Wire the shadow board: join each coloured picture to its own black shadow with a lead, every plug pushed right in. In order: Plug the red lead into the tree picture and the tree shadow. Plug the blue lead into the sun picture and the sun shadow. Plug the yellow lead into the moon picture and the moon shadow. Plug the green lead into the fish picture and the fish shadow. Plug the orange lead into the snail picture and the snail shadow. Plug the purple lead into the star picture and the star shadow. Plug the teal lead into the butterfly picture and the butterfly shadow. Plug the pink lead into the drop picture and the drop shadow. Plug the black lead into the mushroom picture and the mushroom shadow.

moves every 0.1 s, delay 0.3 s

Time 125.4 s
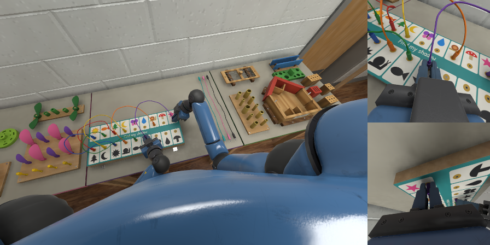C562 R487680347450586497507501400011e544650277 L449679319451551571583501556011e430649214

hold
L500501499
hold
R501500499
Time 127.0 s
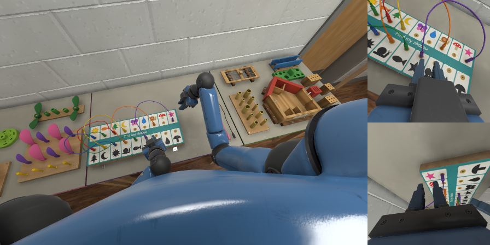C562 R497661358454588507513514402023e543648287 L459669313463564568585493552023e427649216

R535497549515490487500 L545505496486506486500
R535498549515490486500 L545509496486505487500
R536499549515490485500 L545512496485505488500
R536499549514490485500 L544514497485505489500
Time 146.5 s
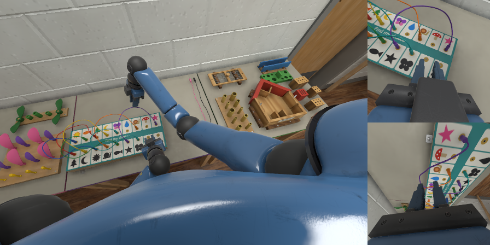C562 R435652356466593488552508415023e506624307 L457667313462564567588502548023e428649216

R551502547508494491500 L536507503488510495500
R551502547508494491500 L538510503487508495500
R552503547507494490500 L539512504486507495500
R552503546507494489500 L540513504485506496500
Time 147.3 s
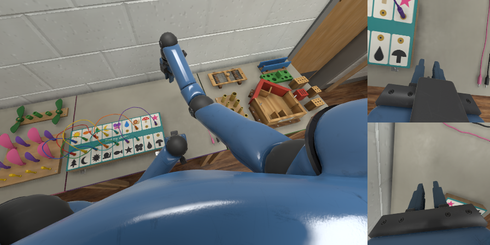C562 R481652398493600506568510428023e519614325 L490673315490589545598500521023e445653235

R553502542507492489500 L545513504482500495500
R553501541508491490500 L545511504481500495500
R554500540508490490500 L545509504480499495500
R553500538509490490500 L544507504479498495500
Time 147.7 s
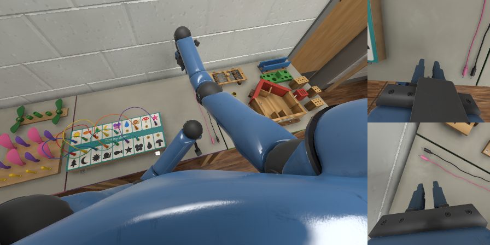C562 R507653420509598517578503438023e526605333 L512680318499598518599498517023e459651250

R550501534509490491500 L540504502479497496500
R545501528509491492500 L535502500480497497500
R536499522508493494500 L527501499483497498500
R527501517506494495500 L519501498487498498500
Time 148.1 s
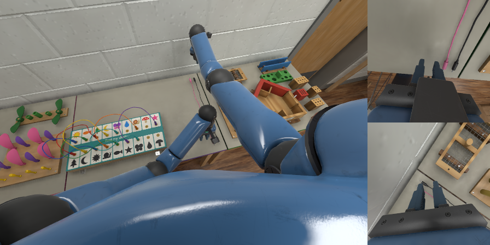C562 R531654437520593530587497450023e534596340 L531684320506599487598497520023e474643267

R519500512505495497500 L512502498491498498500
R511499506503497498500 L507503498495498499500
R504500502 L503502499498499500500
R500499501
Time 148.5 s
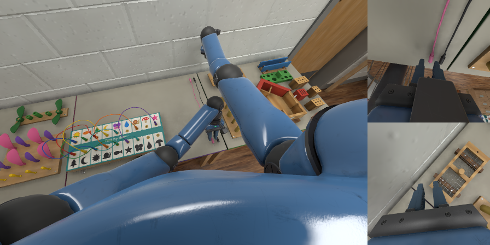C562 R546654446524588541591494459023e541593343 L542685319509593464597500524023e484632279

hold
hold
hold
hold
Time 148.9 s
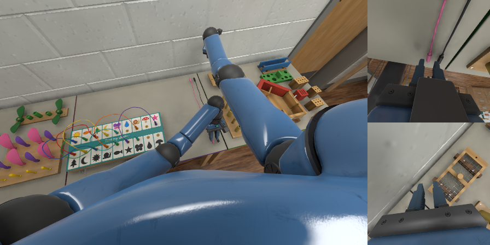C562 R549654447525587543592494461023e542594343 L544685319510591461597500525023e486630281

hold
R499500499
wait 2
L500501500499500499500
L500505500496500499500
L499509500494500499500
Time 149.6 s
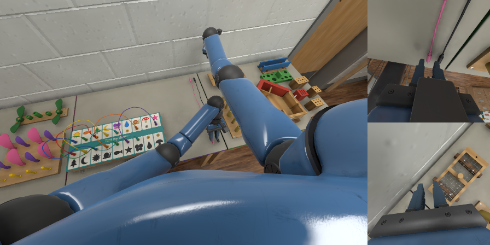C562 R548654447525587543592494461023e542594342 L544685319510592461597500525023e485630281

L499511499494500498500
L500511499496499498500
L500509500497499499500
R500499500 L500505500498500500477
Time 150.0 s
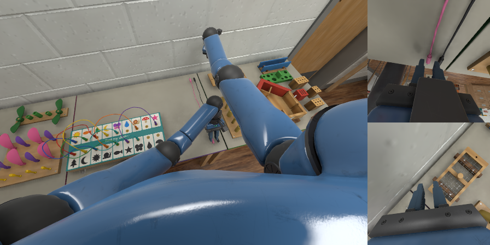C562 R548654447525587543592494461023e542594343 L544687319511590457597500525023e486628284

L500502500
hold
hold
hold
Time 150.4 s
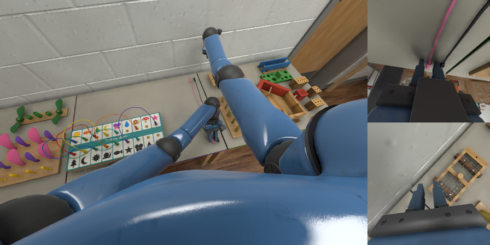C562 R548654447525587543592494461023e542594343 L543692319513586451597500525023e487626286

hold
R500500500 L500501500
R498500501 L499497500501500499500
R495501501501499500500 L496493500502501497500
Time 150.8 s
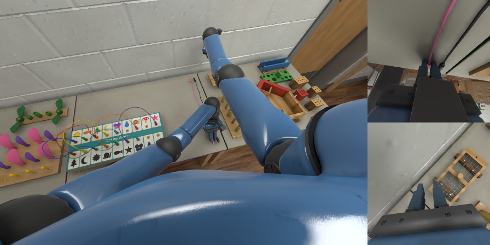C562 R548654447525587543592494461023e542593343 L543692319513586451597500525011e487626286

R491501502502497500500 L492487501504502495500
R488503502502496500500 L488483501505502494500
R483503503503495501500 L483483499508503492500
R479507501505493501500 L476484498511504490500
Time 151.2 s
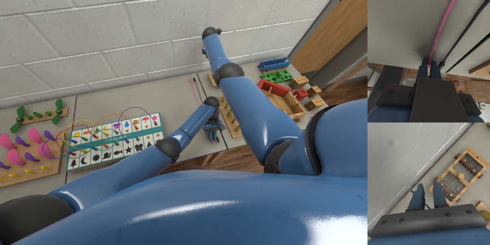C562 R547654447524586544592494461023e542593343 L543690319514587453597498525011e485628284

R475511498508491501500 L469487498515505490500
R473516493511489501500 L465489498518506492500
R473522488513488500500 L464492500521507497500
R473528486515488499500 L465495503524508503500
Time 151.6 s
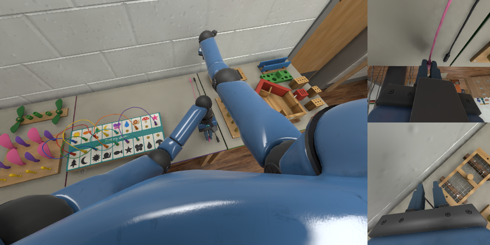C562 R540656448520584550595496469023e540598340 L535683319523590463597483519011e475638276

R474530487515489499500 L467497505525507508500
R476530489513490499500 L470499506525506510500
R478528490512490499500 L473499507524506510500
R481526490512491500500 L477499507523505509500
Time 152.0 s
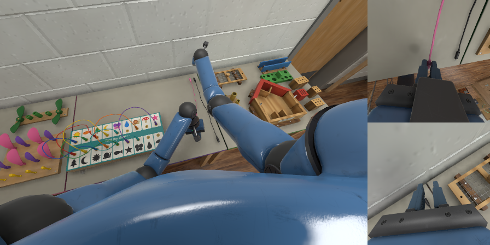C562 R528666444510573568599500485023e538621326 L520679319526596491597474502011e463648261

R485520490511493500500 L481498506519504507500
R488515490508494500500 L485498505515504506500
R492510493506496500500 L490499504511503504500
R495507496504497500500 L494499502507501502500
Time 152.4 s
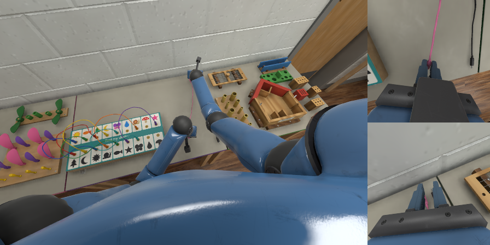C562 R518678439499559581600501500023e537631315 L507679322513596525599490487011e455651248

R497503498 L497500501503500501500
hold
hold
hold
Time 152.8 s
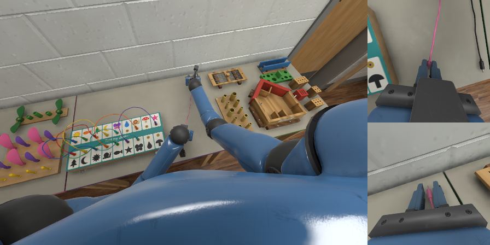C562 R514683436494550586600500507023e538635311 L502678324508591541598499481011e451653242

hold
R500506499500501500500
R499512498
R499513499500501500500
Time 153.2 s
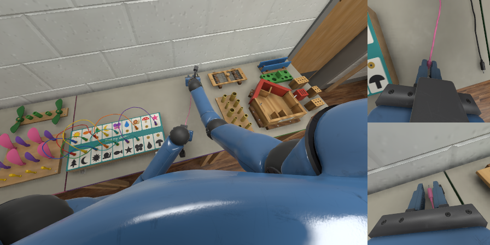C562 R514684436493550586600500508023e538635310 L502678324508591541598500482011e450653241

R500511500
R500508500
R500506499500500500477
R500503499
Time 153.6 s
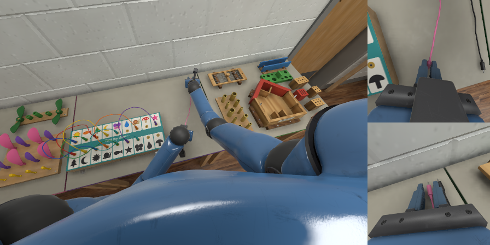C562 R514688436494550586600500506023e537634311 L502678324508591541598500482011e450653241

hold
hold
hold
hold
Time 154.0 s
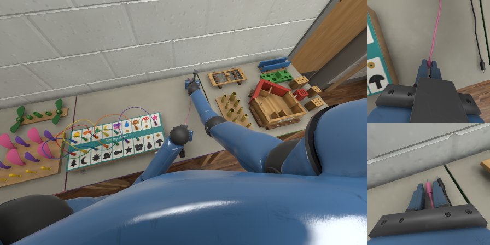C562 R514690436495550586600500506022e537633313 L502678324508591541598500482011e450653242

R499501500 L500499500
R496497500499503502500 L498496499502498499500
R492492498498505505500 L496492498504495497500
R486485496497508508500 L493488496506493495500
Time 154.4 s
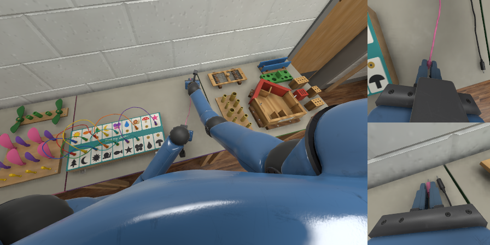C562 R514690436495550586600500506011e537633313 L502678324508591541598500482011e450653242

R482480492496511511500 L491484496508490494500
R476472489496513514500 L488480496509487492500
R473467486496515516500 L486476496511486491500
R471462485495517516500 L484475496511485490500
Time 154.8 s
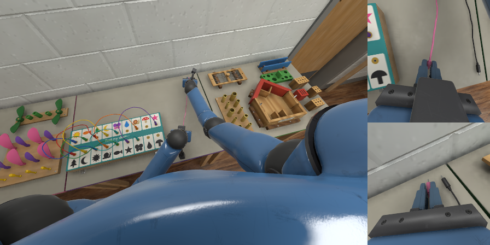C562 R509686434498553585599510496011e535634311 L500674323509587548599495490011e448653238

R470460482494517517500 L483474495511485489500
R468461478493517518500 L482473494511486489500
R468466473492517519500 L481473494511486489500
R467476466491516519500 L479474496511486490500
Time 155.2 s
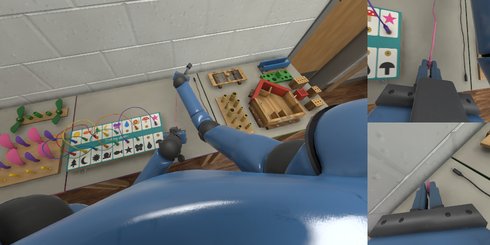C562 R499673429504558581592529475011e529634308 L494665321509578561598483508011e441653231

R466485459490515519500 L478476499511486491500
R466489453488514519500 L477482503511487494500
R467490450488512519500 L477488504510487497500
R468488448488510518500 L475493501508488499500
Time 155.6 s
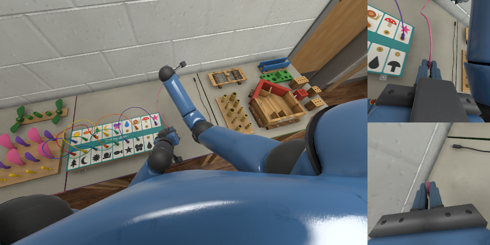C562 R483658414505570571568550446011e522633306 L484652319505564577589462526011e434651223

R468486447488509517500 L474497498506489501500
R467484447488508516500 L472501495505490503500
R467484446488507516500 L471505493504491505500
R468484446489504516500 L471510494503491508500
